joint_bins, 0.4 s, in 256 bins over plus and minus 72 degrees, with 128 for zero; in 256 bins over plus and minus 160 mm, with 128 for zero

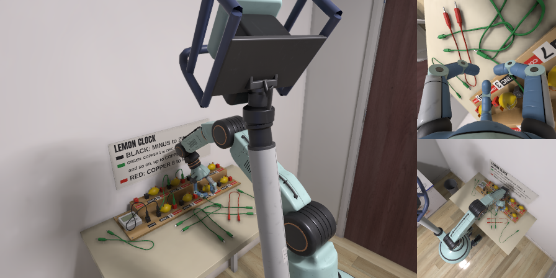R joints 3 40 72 -13 84 -3, 478 -86 59, -43 -21 -88, 90 2 -44, 29, tips 0 -22 132, 19 11 132, -19 11 132. Torso joints 195. Base. Camera -300 563 697, 72 -60 -34, -65 -76 -4

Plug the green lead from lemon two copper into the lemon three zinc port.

134 135 123 138 135 114 51 128 128 128 128 128 128 128 128 128 128 128 128 128
